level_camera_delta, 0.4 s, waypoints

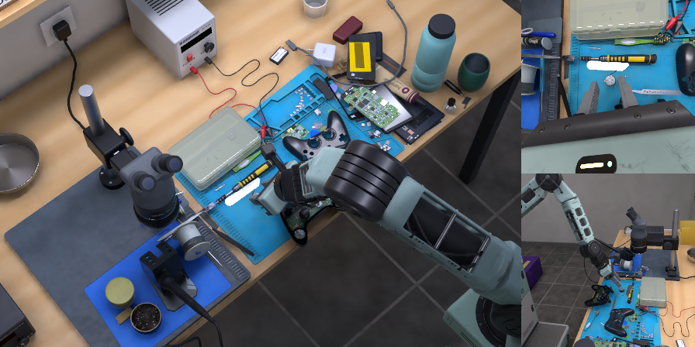R -3 1659 856, -44 84 33, 60 0 80, 34. Camera 1716, 0 88 48, 100 0 0

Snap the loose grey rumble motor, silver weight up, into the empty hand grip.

R497509502500500500500
